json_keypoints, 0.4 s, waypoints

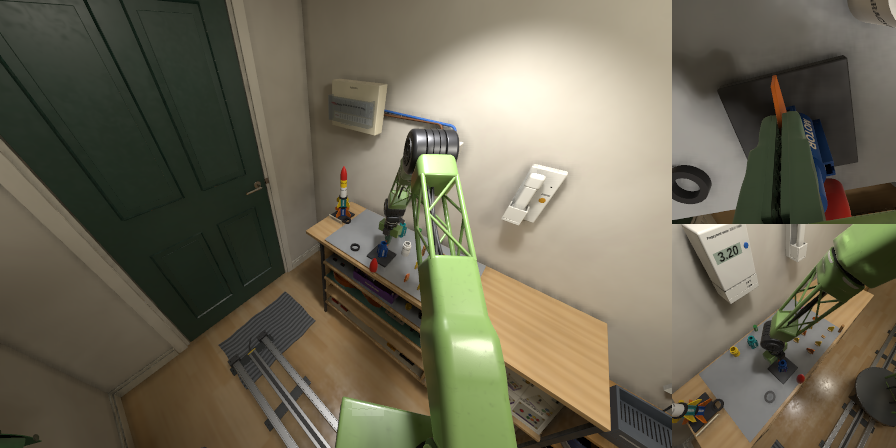R 944 98 76, 0 0 -100, -52 -85 0, 2. Base. Camera 24 210 931, 76 14 -63, 18 -98 0
{"arm": {"points": [943.4, 98.4, 196.4, 949.2, 107.5, 76.4, 938.0, 89.1, 76.4]}, "base": [0.0, 0.0, 0.000]}

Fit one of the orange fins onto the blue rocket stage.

{"arm": {"points": [943.2, 98.4, 186.1, 948.7, 106.8, 66.1, 938.3, 89.8, 66.1]}}
